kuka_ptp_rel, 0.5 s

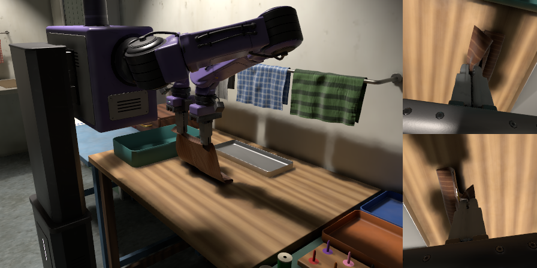R joints 110 40 57 133 -70 -78 22, 334 -109 158, 0 0 -100, -100 1 0, 3. L joints 78 32 87 123 -70 -107 35, 344 40 157, 0 0 -100, 100 -1 0, 7. Torso joints 824. Base. Camera -330 -939 536, 58 75 -32, 79 -62 -1

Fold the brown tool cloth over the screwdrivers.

R: PTP_REL {A1 0.75, A2 0.47, A3 1.57, A4 -1.83, A5 3.26, A6 -1.72, A7 -2.15}
R: GRIP(3.6)
L: PTP_REL {A1 1.84, A2 -0.05, A3 0.96, A4 -1.85, A5 2.68, A6 -0.57, A7 -1.71}
L: GRIP(5.1)
SET_torso({t1 -1.8})
